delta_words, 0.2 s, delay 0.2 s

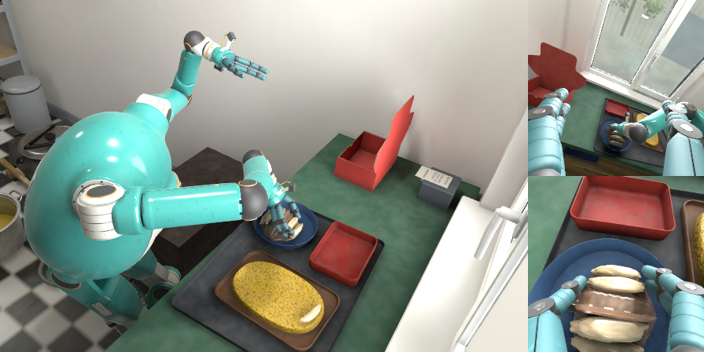R 144 943 968, 55 77 -32, -38 -11 -92, 79, tips 0 -50 146, 12 44 147, -12 49 147. L -3 576 1246, 82 18 -54, -46 -34 -82, 126, tips 0 75 145, 12 -74 147, -12 -74 147. Base. Camera 986, 4 62 79, 100 -6 0

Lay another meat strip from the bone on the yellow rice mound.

R up 24 near 1 close 15t500503500i500499500m500495500 B500500500
